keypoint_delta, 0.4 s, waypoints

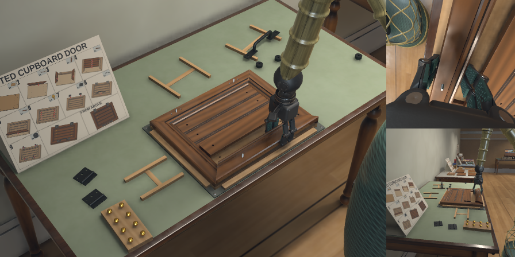R 292 1317 1313, 0 100 0, -62 0 78, 58. Base. Camera 1361, 1 70 71, 100 -1 0

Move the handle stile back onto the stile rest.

R500480503491500506505500488 B500500500
